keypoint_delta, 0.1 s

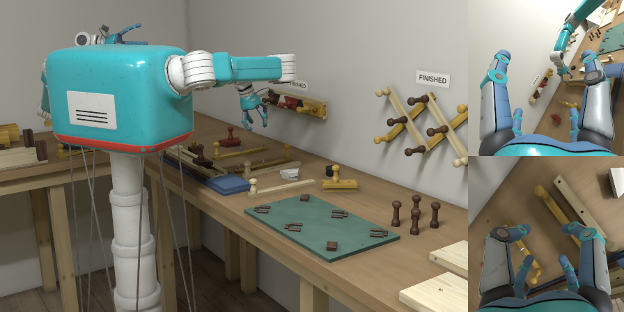R 75 506 2141, 30 93 22, -75 37 -55, 66, tips 0 -40 123, 39 0 123, 0 39 123, -40 0 123. L -369 203 2190, 98 7 -20, -20 -1 -98, 126, tips 0 73 123, 73 0 123, 0 -73 123, -73 0 123. Base. Camera 1519, -1 29 96, 100 3 0

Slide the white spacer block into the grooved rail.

R501499498503498502496502497t500501500i500500500m500500500r500500500 L501500498499499500499499500 B500503457
